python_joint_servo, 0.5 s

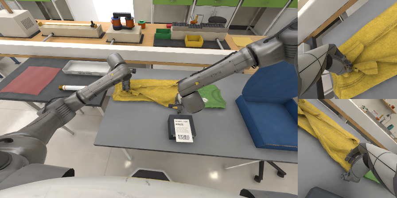R joints 94 41 -118 116 -145 60 -59, 534 -128 20, 0 0 -100, 100 1 0, 44, tips 14 20 134, 24 81 136, 7 81 135, -11 81 131. L joints 39 35 -40 99 39 -93 54, 643 204 29, -35 -3 -94, -93 -8 35, 0, tips 17 -43 136, 26 -55 136, 4 -51 134, -11 -51 131. Torso joints 727. Base. Head 6 53. Camera 130 8 618, 60 6 -80, 10 -100 0
right.servo_j([1.634, 0.721, -2.051, 2.033, -2.526, 1.047, -1.029])
right.gripper.move(0.044)
right.move_thumb(0.014, 0.020, 0.134)
right.move_index(0.024, 0.081, 0.136)
right.move_middle(0.007, 0.081, 0.135)
right.move_ring(-0.011, 0.081, 0.131)
left.servo_j([0.682, 0.613, -0.703, 1.733, 0.682, -1.630, 0.938])
left.gripper.move(0.000)
left.move_thumb(0.017, -0.043, 0.136)
left.move_index(0.026, -0.055, 0.136)
left.move_middle(0.004, -0.051, 0.134)
left.move_ring(-0.011, -0.051, 0.131)
torso.move(0.727)
base.move(0.000, 0.000, 0.000)
head.move(0.099, 0.919)

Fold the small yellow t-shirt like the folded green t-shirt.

right.servo_j([1.623, 0.717, -2.052, 2.025, -2.536, 1.045, -1.027])
right.gripper.move(0.039)
right.move_thumb(0.014, 0.025, 0.134)
right.move_index(0.024, 0.078, 0.136)
right.move_middle(0.007, 0.080, 0.135)
right.move_ring(-0.011, 0.078, 0.131)
left.servo_j([0.683, 0.613, -0.704, 1.731, 0.682, -1.630, 0.937])
left.move_thumb(0.024, -0.089, 0.110)
left.move_index(0.018, -0.030, 0.123)
left.move_middle(0.005, -0.042, 0.128)
left.move_ring(-0.011, -0.052, 0.132)
head.move(0.099, 0.918)
